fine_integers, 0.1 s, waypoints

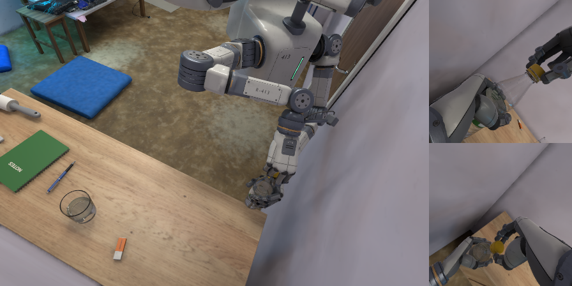R 451 -219 240, -2 -3 -100, 90 -43 0, 23, tips 10 22 124, 24 60 125, 6 60 125, -10 40 60, -21 40 54. L 455 -252 131, -1 -100 2, -100 1 -3, 25, tips 15 -12 124, 20 -57 125, 5 -47 125, -12 -56 121, -27 -68 109. Camera 649 -569 792, -50 32 -80, 34 93 15
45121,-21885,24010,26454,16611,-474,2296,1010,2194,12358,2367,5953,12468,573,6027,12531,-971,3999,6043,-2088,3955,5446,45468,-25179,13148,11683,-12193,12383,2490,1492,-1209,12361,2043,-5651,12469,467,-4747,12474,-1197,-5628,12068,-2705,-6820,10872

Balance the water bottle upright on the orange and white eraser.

45133,-22012,23953,28230,13380,-452,796,2053,5408,11346,2122,4595,11968,511,4242,11636,-973,4053,5776,-2105,4064,5169,45608,-25122,13136,11686,-12200,12396,1026,1810,-2908,12259,1999,-4587,12121,488,-3880,12063,-1187,-5676,12084,-2726,-6748,10848
